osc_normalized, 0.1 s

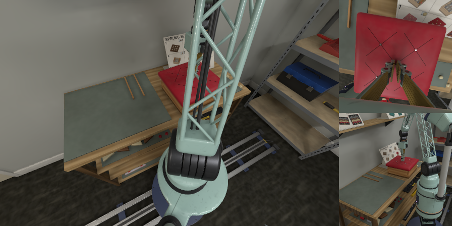R 254 -498 178, 1 0 -100, -47 -88 -1, 7. Base. Head -58 54. Camera 19 148 687, 31 -50 -81, -85 -53 0

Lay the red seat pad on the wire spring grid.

[0.001, 0.000, -0.013, 0.000, 0.000, 0.000, 1.00, 0.000, 0.000, 0.000, 0.000, 0.000]
